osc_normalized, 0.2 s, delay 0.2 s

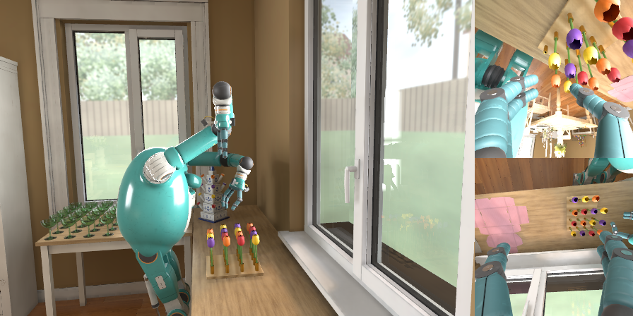R 288 -418 556, 0 0 -100, 0 100 0, 126, tips 0 -75 146, 12 74 147, -12 74 147. L 328 -110 263, -41 -28 -87, 56 -83 0, 46, tips 0 32 145, 12 -31 147, -12 -31 146. Base. Camera 216 -1606 656, 10 99 -10, 99 -11 -2

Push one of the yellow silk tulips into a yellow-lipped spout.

[0.000, 0.000, 0.000, 0.000, 0.000, 0.000, -1.00, 0.000, 0.000, 0.000, 0.000, 0.000, 0.000, 0.000, 0.000, 0.000, -0.007, -0.010, -0.072, 0.010, -0.006, -0.025, 0.27, 0.000, 0.000, 0.000, 0.000, 0.000, 0.000, 0.000, 0.000, 0.000, 0.000, 0.000, 0.000]
